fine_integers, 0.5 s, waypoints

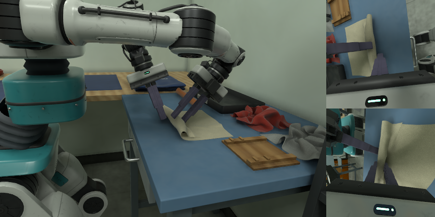R 418 -119 847, -64 3 -77, 77 -4 -64, 26. L 378 -69 839, 31 -28 -91, -94 6 -34, 0. Base. Camera 163 -715 1087, 30 90 -31, 95 -31 3
41764,-11861,84687,-18623,-17610,6405,2607,37803,-6857,83881,-20257,22485,-6525,0,0,0,0

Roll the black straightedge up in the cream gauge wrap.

41743,-11865,84736,-18607,-17600,6426,1610,38244,-6860,83977,-20256,22482,-6531,0,0,-1,-1
